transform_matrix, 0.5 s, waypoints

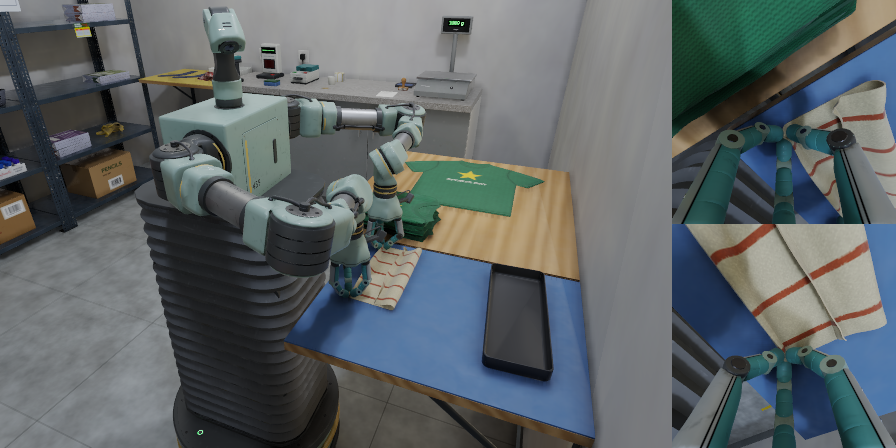R 356 -89 15, 0 0 -100, 46 -89 0, 3, tips 0 -8 147, 9 5 146, -8 5 147. L 367 138 12, 0 0 -100, 100 -5 0, 4, tips 0 12 143, 8 -5 142, -8 -5 143. Base. Camera 637 -854 628, -33 81 -48, 93 38 0
right matrix: 0.890 0.455 0.004 0.356 0.455 -0.890 0.003 -0.089 0.005 0.000 -1.000 0.015; gripper: 0.003; thumb: 0.000 -0.008 0.147; index: 0.009 0.005 0.146; middle: -0.008 0.005 0.147
left matrix: 0.053 0.999 0.002 0.367 0.999 -0.053 -0.002 0.138 -0.002 0.002 -1.000 0.012; gripper: 0.004; thumb: 0.000 0.012 0.143; index: 0.008 -0.005 0.142; middle: -0.008 -0.005 0.143
base: 0.000 0.000 0.000

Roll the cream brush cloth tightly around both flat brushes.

right matrix: 0.891 0.455 0.002 0.356 0.455 -0.891 0.000 -0.090 0.001 0.001 -1.000 0.011; gripper: 0.000; thumb: 0.000 -0.003 0.146; index: 0.004 0.002 0.145; middle: -0.002 0.002 0.145
left matrix: 0.053 0.999 -0.003 0.367 0.999 -0.053 0.000 0.138 -0.001 -0.003 -1.000 0.011; gripper: 0.000; thumb: 0.000 0.009 0.143; index: 0.006 -0.003 0.142; middle: -0.005 -0.003 0.142
